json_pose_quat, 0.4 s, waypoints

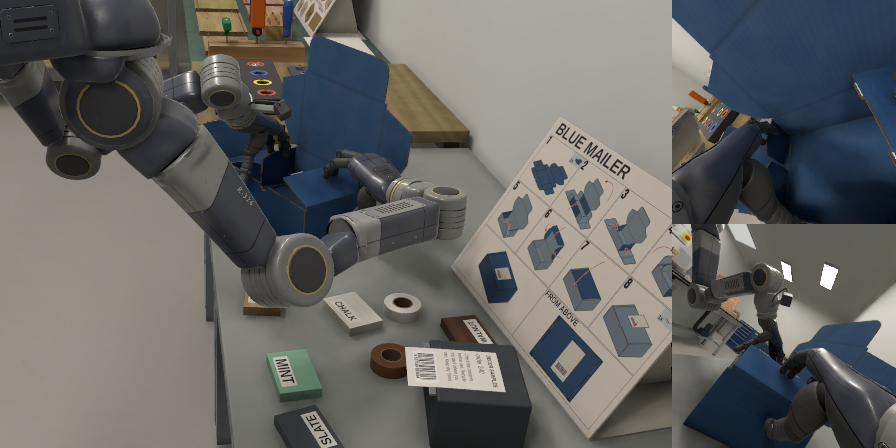R 546 -107 85, 7 73 -68, 6 68 73, 67, tips 15 6 124, 24 87 125, 6 88 125, -10 40 66, -21 40 59. L 527 80 67, 6 3 -100, -92 -38 -7, 96, tips 15 31 112, 21 -121 115, 4 -131 109, -13 -118 114, -28 -114 95. Base. Camera -312 -978 649, 62 64 -45, 74 -67 7
{"right": {"position": [0.546, -0.107, 0.085], "rotation": [0.019, 0.042, 0.917, 0.397], "gripper": 0.067, "thumb": [0.015, 0.006, 0.124], "index": [0.024, 0.087, 0.125], "middle": [0.006, 0.088, 0.125], "ring": [-0.010, 0.040, 0.066], "little": [-0.021, 0.040, 0.059]}, "left": {"position": [0.527, 0.080, 0.067], "rotation": [0.030, -0.829, 0.558, -0.019], "gripper": 0.096, "thumb": [0.015, 0.031, 0.112], "index": [0.021, -0.121, 0.115], "middle": [0.004, -0.131, 0.109], "ring": [-0.013, -0.118, 0.114], "little": [-0.028, -0.114, 0.095]}, "base": [0.000, 0.000, 0.000]}

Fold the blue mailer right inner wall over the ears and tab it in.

{"right": {"position": [0.549, -0.106, 0.074], "rotation": [0.050, 0.034, 0.959, 0.278], "gripper": 0.056, "thumb": [0.015, 0.015, 0.124], "index": [0.024, 0.085, 0.125], "middle": [0.006, 0.088, 0.126], "little": [-0.022, 0.040, 0.058]}, "left": {"position": [0.526, 0.080, 0.062], "rotation": [0.020, -0.829, 0.558, -0.011], "thumb": [0.015, 0.030, 0.112], "middle": [0.004, -0.126, 0.112], "ring": [-0.013, -0.118, 0.115], "little": [-0.028, -0.115, 0.093]}, "base": [0.000, 0.000, 0.001]}
